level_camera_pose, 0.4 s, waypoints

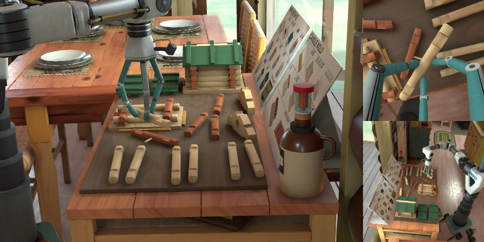R -116 518 1452, 0 100 -1, -75 0 -66, 31, tips 0 -16 201, 21 13 199, -22 12 199. Base. Camera 620, -2 35 94, 100 4 0
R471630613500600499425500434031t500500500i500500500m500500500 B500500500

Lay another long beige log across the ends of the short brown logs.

R469630637500600500460500408016t500511497i497492498m502492499
